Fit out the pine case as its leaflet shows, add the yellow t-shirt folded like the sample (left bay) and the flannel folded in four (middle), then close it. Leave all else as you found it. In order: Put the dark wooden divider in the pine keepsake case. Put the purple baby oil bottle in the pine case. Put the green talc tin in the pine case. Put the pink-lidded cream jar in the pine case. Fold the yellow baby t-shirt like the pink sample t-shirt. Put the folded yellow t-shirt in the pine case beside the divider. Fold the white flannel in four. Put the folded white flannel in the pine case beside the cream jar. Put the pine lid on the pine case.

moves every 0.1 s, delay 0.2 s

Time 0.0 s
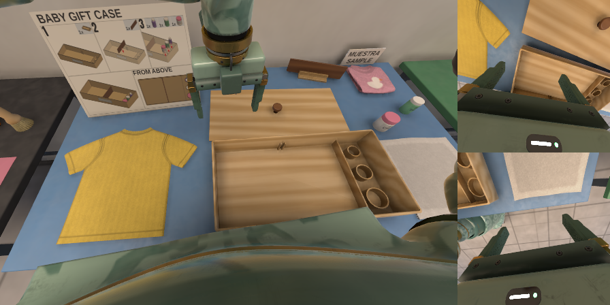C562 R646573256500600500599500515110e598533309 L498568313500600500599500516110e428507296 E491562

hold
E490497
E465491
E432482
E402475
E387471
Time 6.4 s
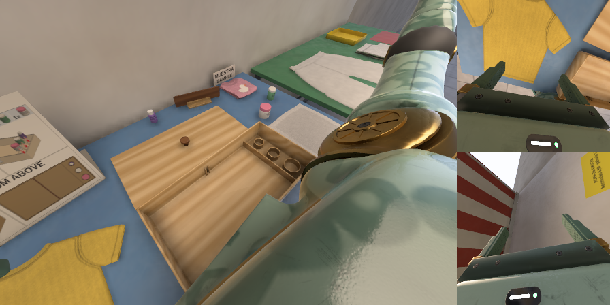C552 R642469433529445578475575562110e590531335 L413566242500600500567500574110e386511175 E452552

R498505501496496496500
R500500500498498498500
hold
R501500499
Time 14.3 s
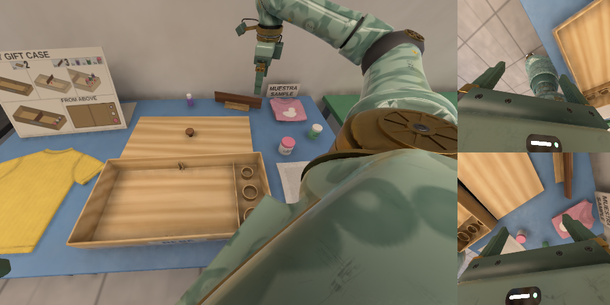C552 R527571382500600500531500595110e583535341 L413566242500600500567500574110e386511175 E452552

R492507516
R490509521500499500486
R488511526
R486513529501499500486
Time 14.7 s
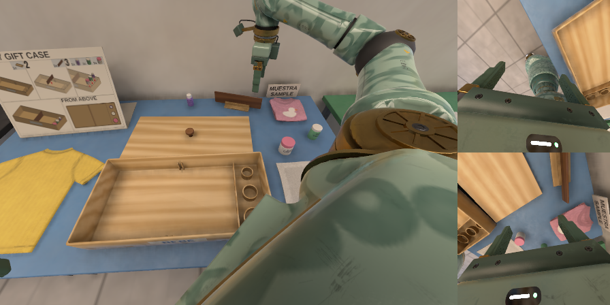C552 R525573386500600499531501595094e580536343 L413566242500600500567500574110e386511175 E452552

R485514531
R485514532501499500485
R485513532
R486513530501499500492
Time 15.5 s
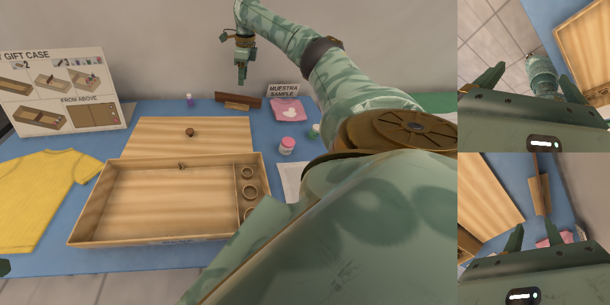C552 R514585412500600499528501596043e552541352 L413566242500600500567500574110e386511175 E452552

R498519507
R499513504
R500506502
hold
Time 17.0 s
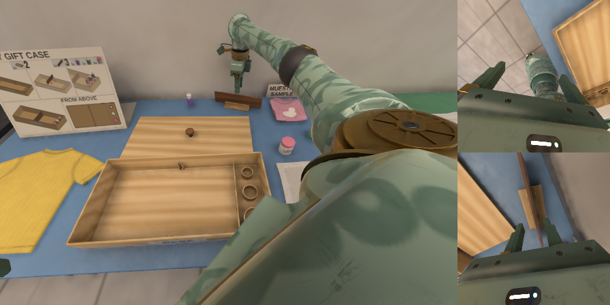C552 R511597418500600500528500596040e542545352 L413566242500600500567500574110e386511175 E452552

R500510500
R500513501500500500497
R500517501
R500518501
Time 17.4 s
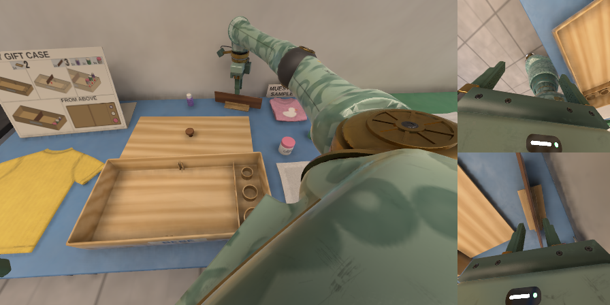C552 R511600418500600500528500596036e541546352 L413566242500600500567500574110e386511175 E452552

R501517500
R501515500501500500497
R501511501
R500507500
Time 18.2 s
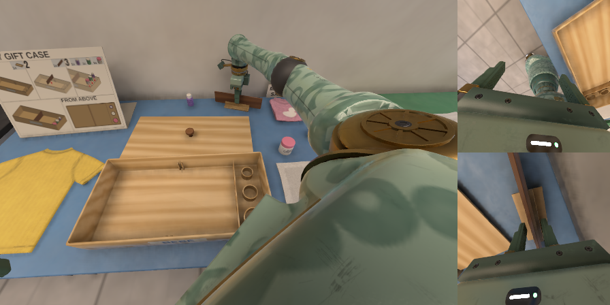C552 R511612419501600500528500596030e537551351 L413566242500600500567500574110e386511175 E452552

R500500499500500500470
hold
hold
R501499500
hold
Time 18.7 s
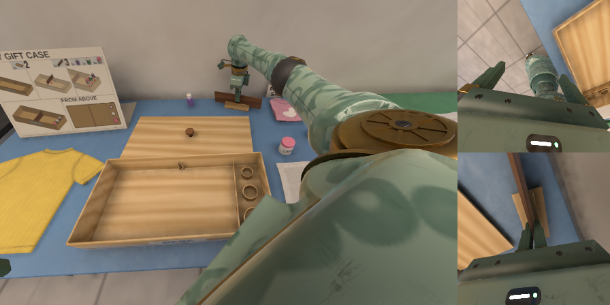C552 R511612419501600500528500596005e538551351 L413566242500600500567500574110e386511175 E452552

hold
hold
R500492500
R500483500
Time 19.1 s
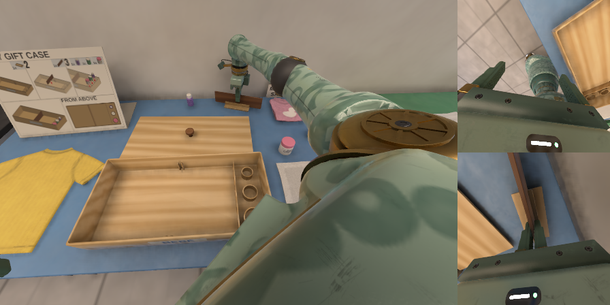C552 R511612419501600500528500596005e538551351 L413566242500600500567500574110e386511175 E452552

R500474499
R499468497
R495466487499502501500e521487501
R491467476499505501500
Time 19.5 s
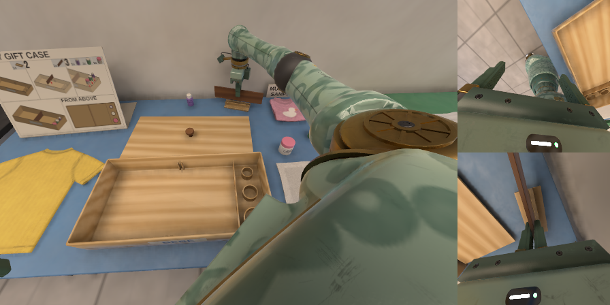C552 R511603419500600500528499596005e539548352 L413566242500600500567500574110e386511175 E452552

R488470467499506500500
R486474462499507500500
R484480459499508500500
R481486458499510500500
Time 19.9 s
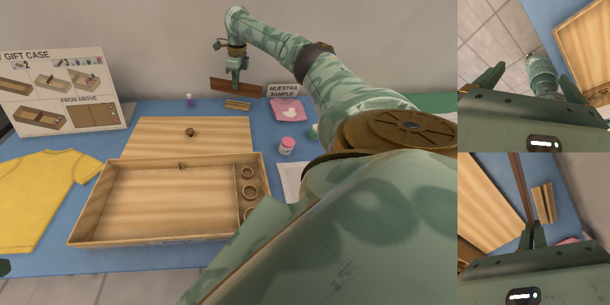C552 R507590408500600501535499594005e550544352 L413566242500600500567500574110e386511175 E452552

R478491457499512500500
R477495456499514500500
R476498456499514500500
R475498456499514500500
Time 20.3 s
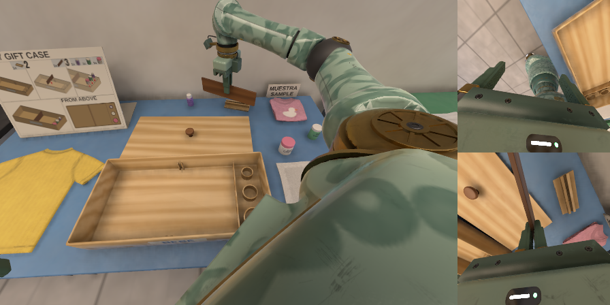C552 R498584390500600501550499587005e557541351 L413566242500600500567500574110e386511175 E452552

R475498456498513501500
R476498456499513501500
R476498456499514500500
R476498456499514500500
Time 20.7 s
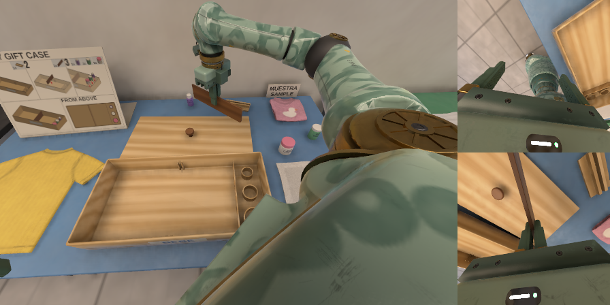C552 R487583371500600501567500575005e556539351 L413566242500600500567500574110e386511175 E452552

R476497456499514500500
R476497456499514500500
R479499455500515500500
R483501454500516500500
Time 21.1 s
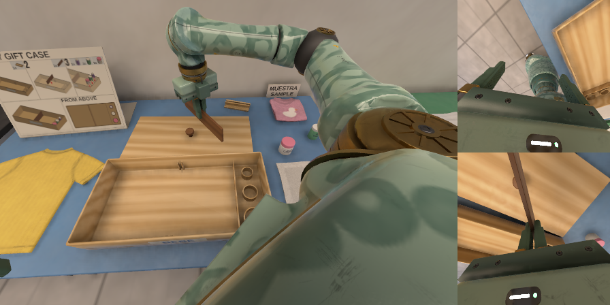C552 R476583352500600500581500558005e549537352 L413566242500600500567500574110e386511175 E452552

R486501453499516500500
R487502452499516500500
R487502453500516500500
R487502453500516500500
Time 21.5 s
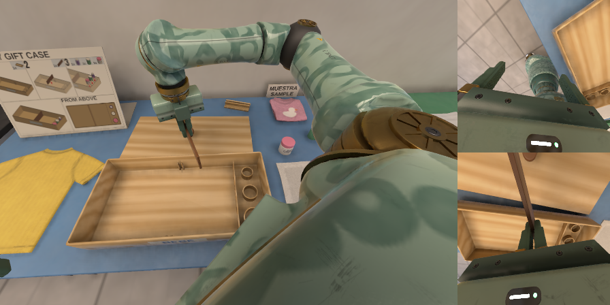C552 R468583332500600500593500537005e538534353 L413566242500600500567500574110e386511175 E452552

R487502453499516501500
R487503455499516501500
R491509462500512500500
R494515471500506500500e476509493
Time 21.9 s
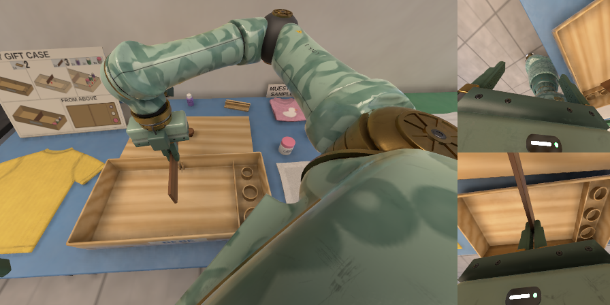C552 R462585311500600500599500514005e524529351 L413566242500600500567500574110e386511175 E452552

R497517482e486514496
R499514489499501501500
R500507494
hold
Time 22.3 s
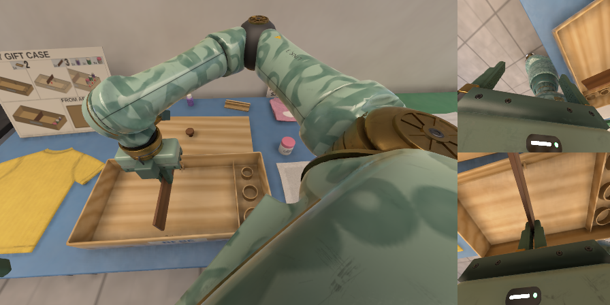C552 R459591300500600500600500505005e513531348 L413566242500600500567500574110e386511175 E452552

hold
hold
R500501501
R500503501
R499506501
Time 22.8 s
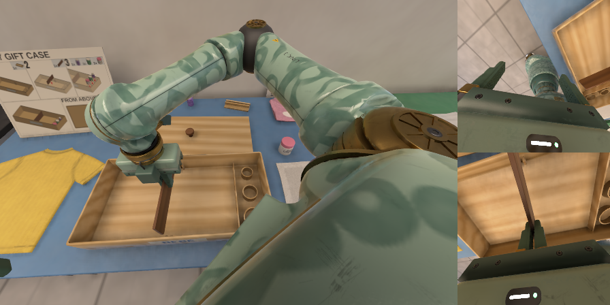C552 R459593300500600500600500505005e513533348 L412566242500600500567500574110e386511175 E452552

R499508500
R500509500
R501510500
R501510500
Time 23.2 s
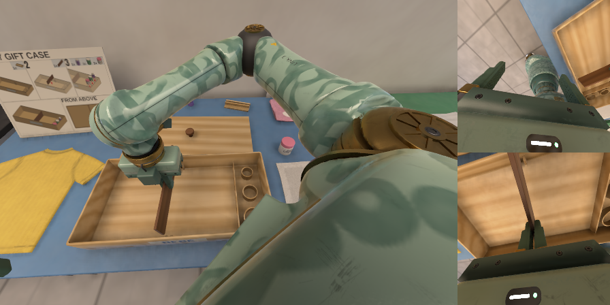C552 R459596300500600500600500505005e512535348 L412566242500600500567500574110e386511175 E452552

R500509500
R500507500
R500504500
hold
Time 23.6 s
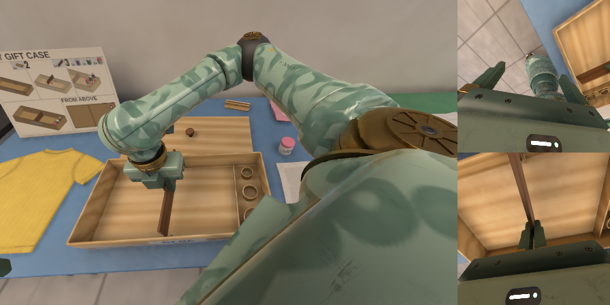C552 R459600300500600500600500505005e512538348 L412566242500600500567500574110e386511175 E452552

hold
hold
R501501500
R501502500
R500503500
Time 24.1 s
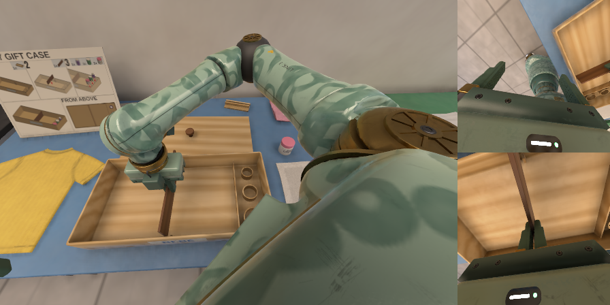C552 R459601300500600500600500505005e512538348 L412566242500600500567500574110e386511175 E452552

R500504499
R500504499
R501505500
R501505500
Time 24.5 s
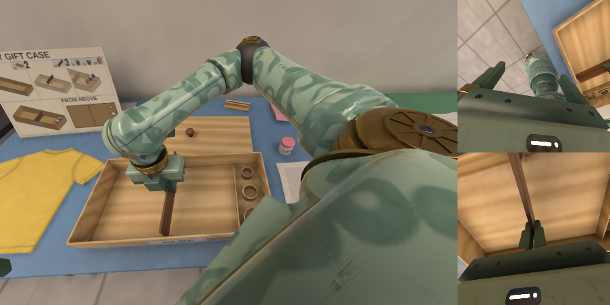C552 R459603300500600500600500505005e512540347 L413566242500600500567500574110e386511175 E452552

R501506500
R501507500
R501508500
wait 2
R501503500
R501499500
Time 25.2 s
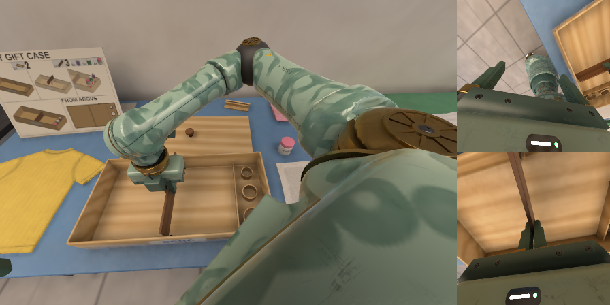C552 R458603300499600500600501505005e512540348 L412567242500600500567500574110e386511175 E452552

R501497500
R502497500
hold
hold
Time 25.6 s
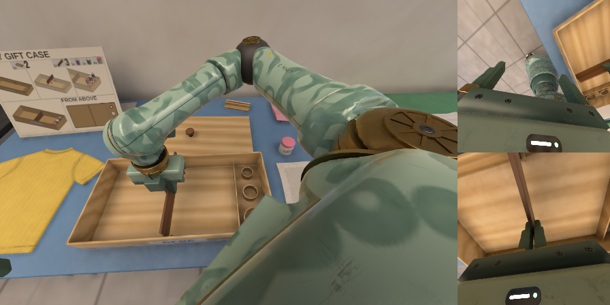C552 R459603300500600500600500505005e512539347 L413566242500600500567500574110e386511175 E452552

R500502500
R501504499
R501504499
R500503500
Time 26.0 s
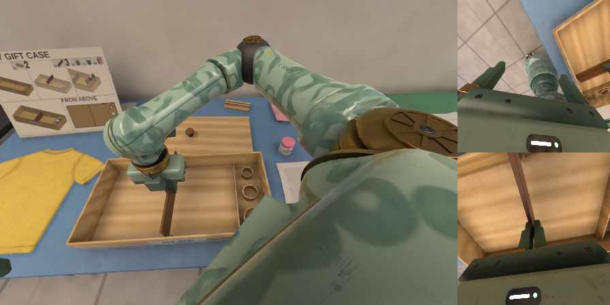C552 R459603300500600500600500505005e513540348 L413566242500600500567500574110e386511175 E452552

R500502500
hold
hold
hold
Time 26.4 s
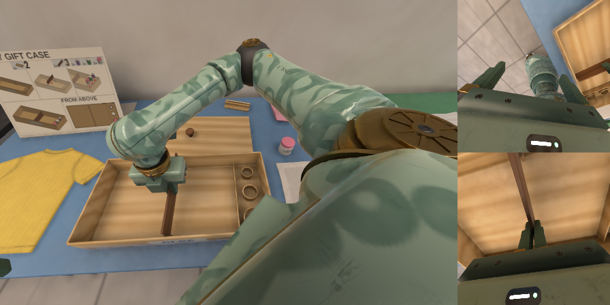C552 R459605300500600500600500505005e513541347 L413566242500600500567500574110e386511175 E452552

R500501500
R500502500
R501504500
R501505499
R500507499
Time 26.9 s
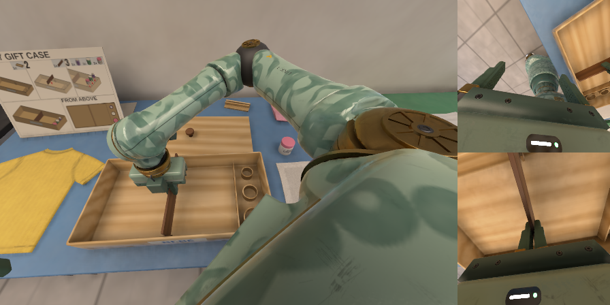C552 R459605300500600500600500505005e513541347 L412566242500600500567500574110e386511175 E452552

R500508500
R500508500e501510500
R501508499
R501507500
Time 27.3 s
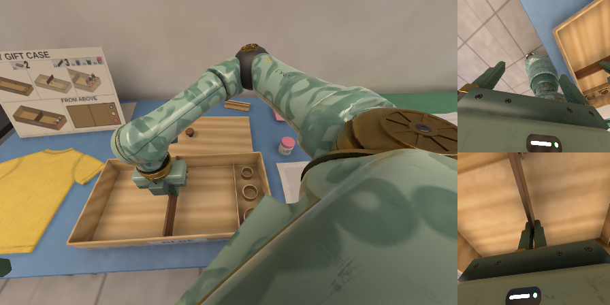C552 R459608300500600500600500505005e512543347 L413566242500600500567500574110e386511175 E452552

R500506500
R500505499
R500503499
hold
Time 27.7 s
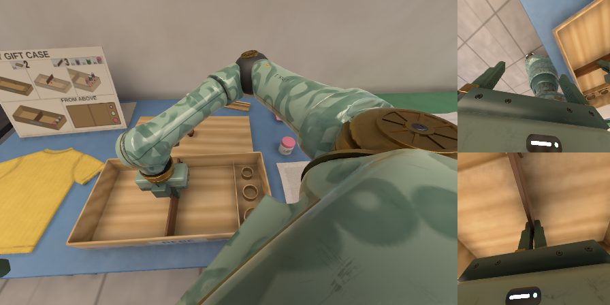C552 R459611300500600500600500505005e513546347 L413566242500600500567500574110e386511175 E452552

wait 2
R501500500
hold
R500501500
R500502500
R500503500
R500504500
hold
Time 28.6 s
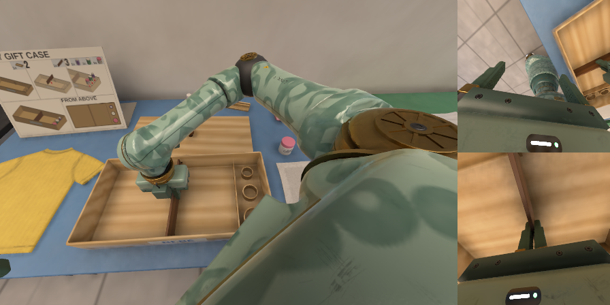C552 R459613300500600500600500505005e513547347 L413566242500600500567500574110e386511175 E452552

R500505500
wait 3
R500506500
R500507500
R500508500
R501509500
R501510500
hold
R500511500
hold
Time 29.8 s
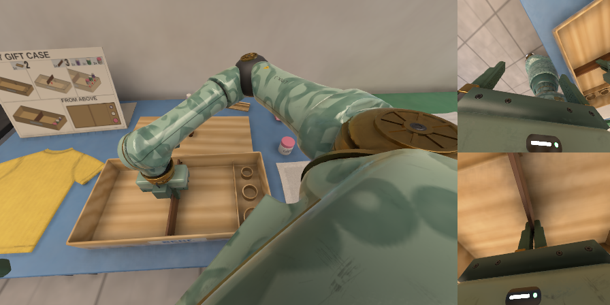C552 R459613300500600500600500505006e513547347 L412566242500600500567500574110e386511175 E452552

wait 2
R501509500
R501508500
R501507500
R500505500
R500503500
R500501500
R500499500
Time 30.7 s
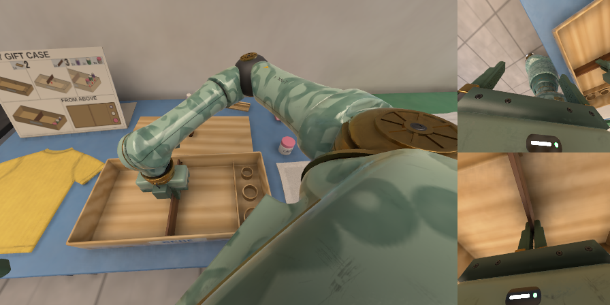C552 R459613300500600500600500505005e513547347 L413566242500600500567500574110e386511175 E452552

R501497500
hold
R500498499
R500498499
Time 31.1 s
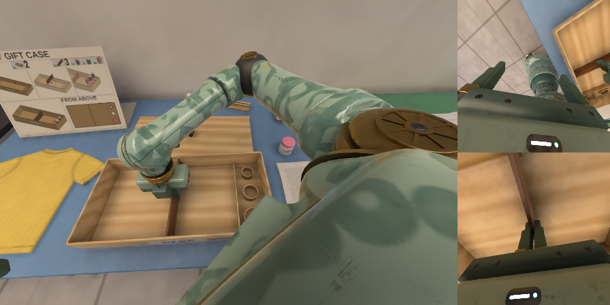C552 R460612300500600500600500505005e513547347 L413566242500600500567500574110e386511175 E452552

R500499500
hold
hold
R500501500
R500503500
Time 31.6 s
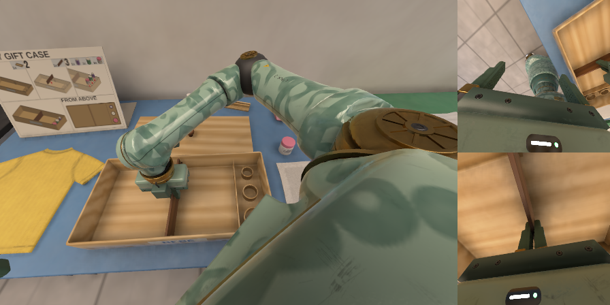C552 R459612300500600500600500505005e513546347 L413566242500600500567500574110e386511175 E452552

hold
R501501499500500500520
hold
hold
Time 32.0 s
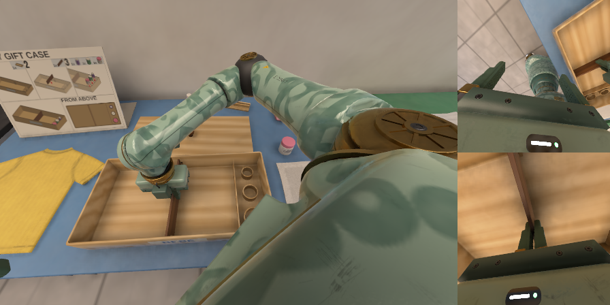C552 R459613300500600500600500505005e513547347 L413566242500600500567500574110e386511175 E452552

hold
hold
hold
hold
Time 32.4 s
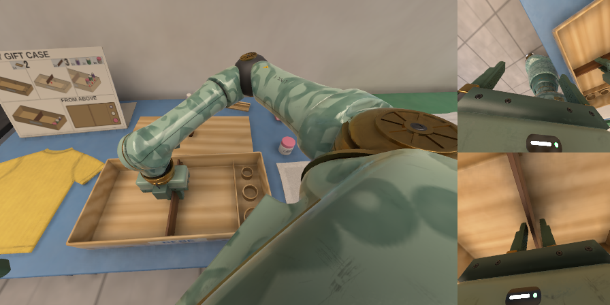C552 R459613300500600500600500505025e513547347 L413566242500600500567500574110e386511175 E452552

hold
R500492500
R500483500500500500504
R500474501
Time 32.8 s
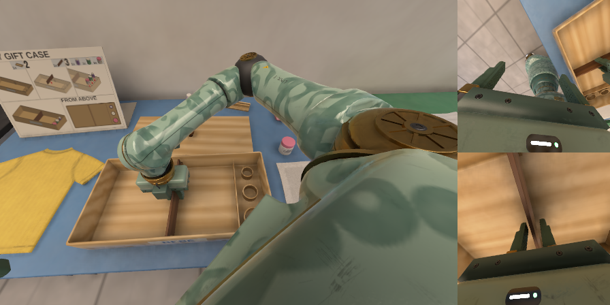C552 R459613300500600500600500505025e513547347 L413566242500600500567500574110e386511175 E452552

R501468503500499500505
R500467515501498500500
R499469528502497500505e516482506
R499472537503496501500e520487506
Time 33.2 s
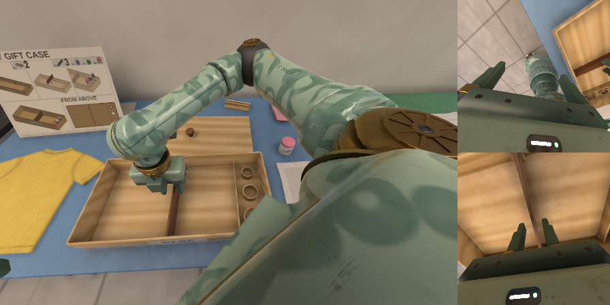C552 R459602301500600500600500505034e513539348 L413566242500600500567500574110e386511175 E452552

R500476542504496501503
R500483545504496502500
R500490548506495502503
R501496550507494502500
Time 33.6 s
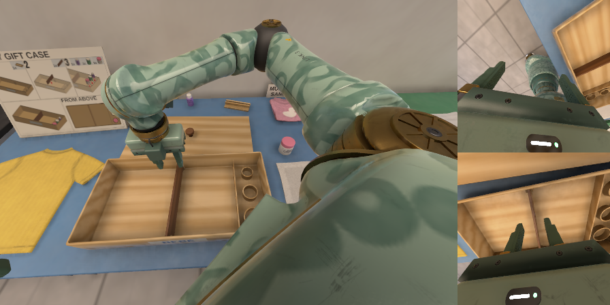C552 R459590316498600504599501511042e522533350 L413566242500600500567500574110e386511175 E452552

R501499550507494502500
R502500551507495502500
R501499551508495502505
R501500551508494502500
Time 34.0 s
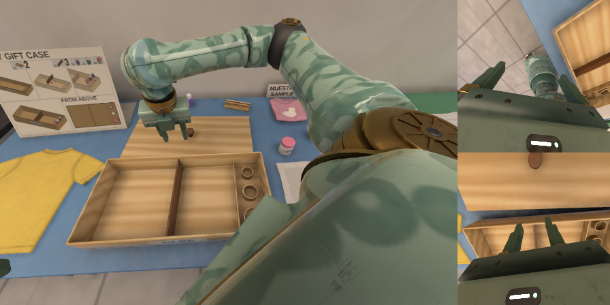C552 R460587337495599512598503519045e531534352 L413566242500600500567500574110e386511175 E452552

R501500551508494502500
R501500551508495502500
R501499551508495503505
R501499551508494503500
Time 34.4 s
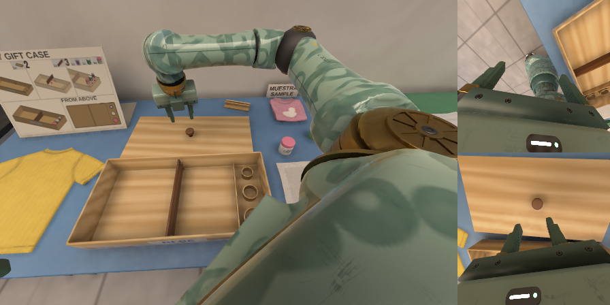C552 R461587360491597522596503528050e537537353 L413566242500600500567500574110e386511175 E452552

R499500550507495503500
R495504549507496502500
R491509547507496502500
R488512546506497502500
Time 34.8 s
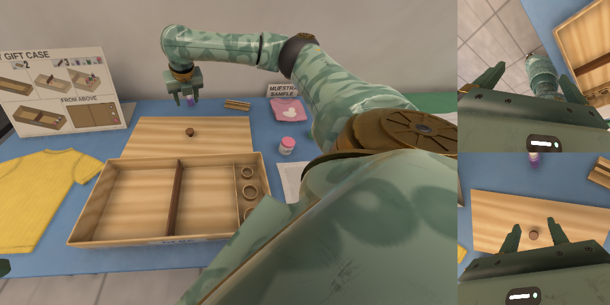C552 R462587383486594531593502536055e540540353 L413566242500600500567500574110e386511175 E452552

R487513545506498502500
R488512541505498502500
R489511535505498502500
R491508527
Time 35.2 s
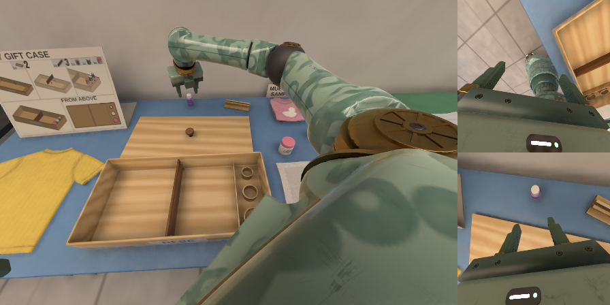C552 R458592404483591538592501540055e532544352 L413566242500600500567500574110e386511175 E452552

R493506518503499501500
R495502508
R497500501
hold
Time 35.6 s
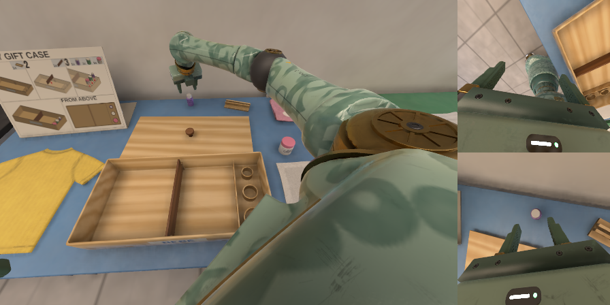C552 R455596417481589542591500542055e523546350 L413566242500600500567500574110e386511175 E452552

hold
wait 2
R500502501
R500506502
R499510503
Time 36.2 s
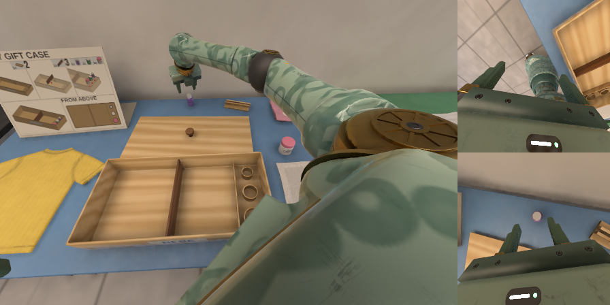C552 R454596417480588542591500542055e522547350 L413566242500600500567500574110e386511175 E452552

R499512504500500500497
R499515505
R499517506
R499518506
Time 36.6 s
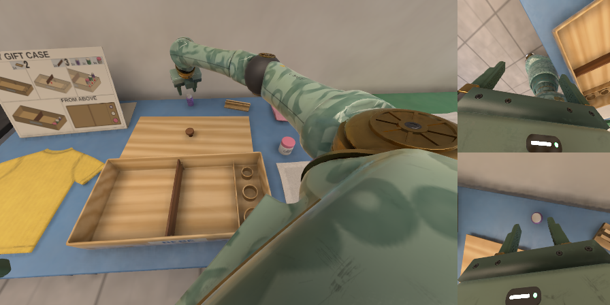C552 R454600419480588542591500542053e520548349 L413566242500600500567500574110e386511175 E452552

R499518507
R499516506
R499513505
R499510504
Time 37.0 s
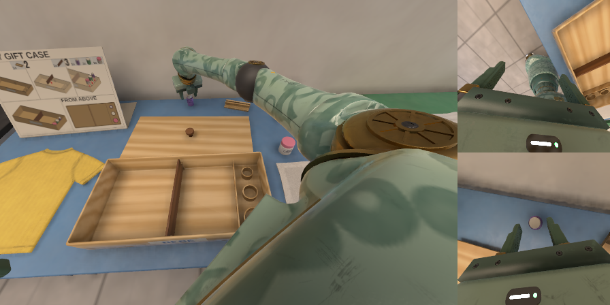C552 R453608422480589542591500542052e513551346 L413566242500600500567500574110e386511175 E452552

R499507502
R500503501
hold
hold
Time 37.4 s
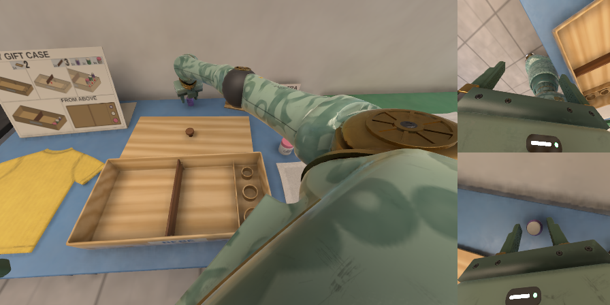C552 R453614423480589542591500542052e506553342 L413566242500600500567500574110e386511175 E452552

R500499500500500500496
hold
R501499500500500500496
hold
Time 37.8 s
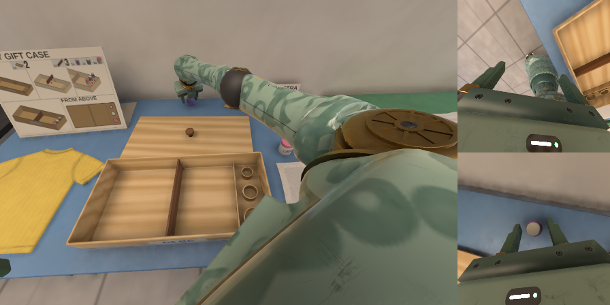C552 R453614424480589542591500542047e504553342 L413566242500600500567500574110e386511175 E452552

R500499499501500500496
R500499499
R501500500500500500496
hold
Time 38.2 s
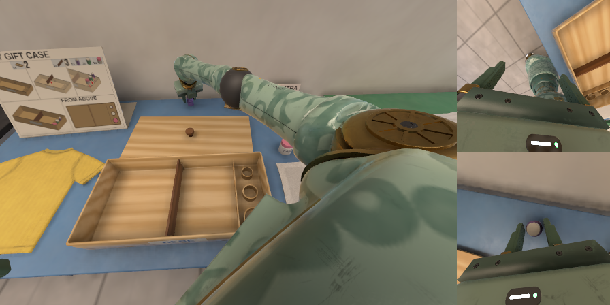C552 R453614423480588543591500542039e506553342 L413566242500600500567500574110e386511175 E452552

R500499499500500500496
hold
R501499500500500500496
hold
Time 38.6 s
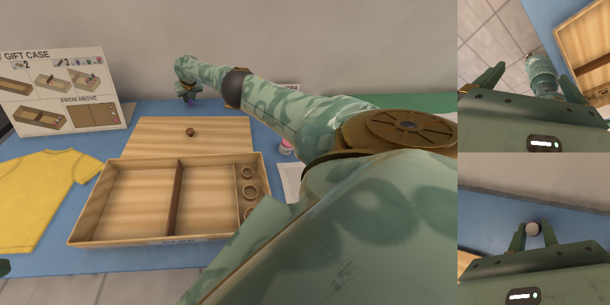C552 R453614423480588543591500542031e506553342 L413566242500600500567500574110e386511175 E452552

R500499500500500500496
hold
R500499500500500500496
hold
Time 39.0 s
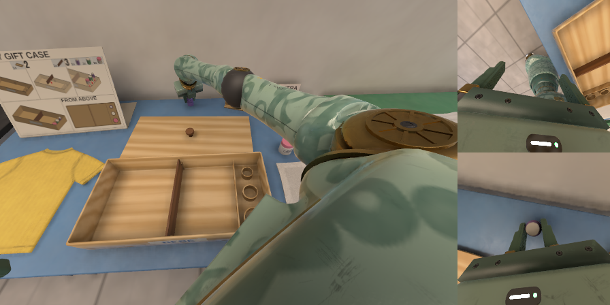C552 R453614424481588543591500542029e506553342 L413566242500600500567500574110e386511175 E452552

hold
hold
R501493498
R502486496
